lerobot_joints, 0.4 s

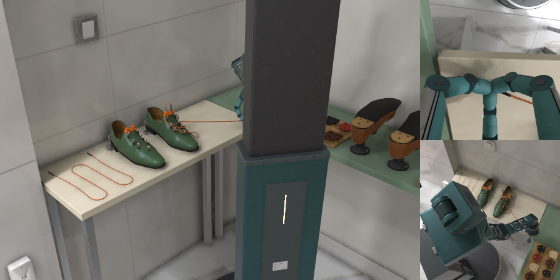R joints 3 21 56 -29 -72 -96, 482 -46 21, -4 20 -98, -18 96 20, 0, tips 0 -7 137, 7 4 138, -8 5 138. Torso joints 828. Base. Camera -1230 386 934, 86 -14 -49, -17 -99 -1
{"j1.pos": 3.5, "j2.pos": 20.5, "j3.pos": 56.3, "j4.pos": -28.9, "j5.pos": -72.0, "j6.pos": -96.2, "grip.pos": 0, "thumb_x.pos": 0.0, "thumb_y.pos": -6.6, "thumb_z.pos": 136.7, "index_x.pos": 7.2, "index_y.pos": 4.2, "index_z.pos": 137.9, "middle_x.pos": -8.1, "middle_y.pos": 4.7, "middle_z.pos": 137.9, "t1.pos": 828.2, "forward.pos": 0.0, "left.pos": 0.0, "turn_left.pos": 0.0}

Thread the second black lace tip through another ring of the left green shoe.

{"j1.pos": -0.5, "j2.pos": 19.0, "j3.pos": 55.9, "j4.pos": -33.0, "j5.pos": -73.0, "j6.pos": -89.1, "grip.pos": 0, "thumb_x.pos": 0.0, "thumb_y.pos": -2.4, "thumb_z.pos": 133.7, "index_x.pos": 0.5, "index_y.pos": 0.3, "index_z.pos": 133.2, "middle_x.pos": -1.5, "middle_y.pos": 0.9, "middle_z.pos": 133.1, "t1.pos": 828.2, "forward.pos": 0.0, "left.pos": 0.0, "turn_left.pos": 0.0}
